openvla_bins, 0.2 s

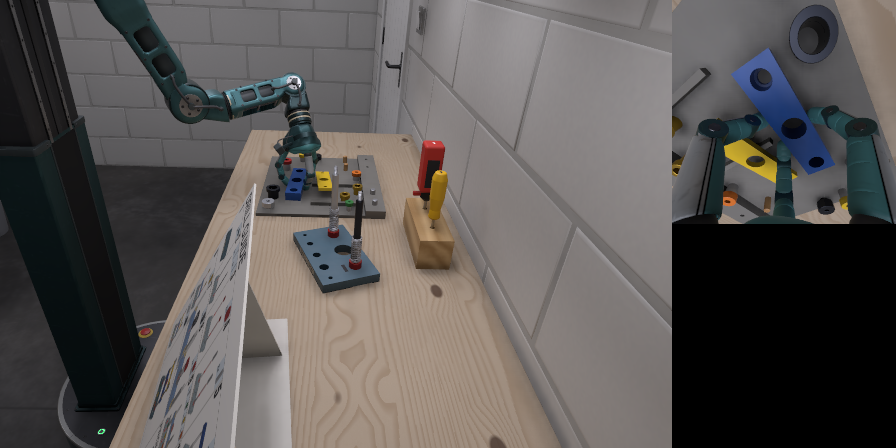R -93 -117 1221, -4 86 51, -44 -47 76, 45, tips 0 -28 152, 34 20 153, -22 12 153. Base. Camera 547, 4 -86 -51

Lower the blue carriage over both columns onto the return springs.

128 127 127 128 128 128 43 128 132 126 122 125 125 134 125 124 128 128 128
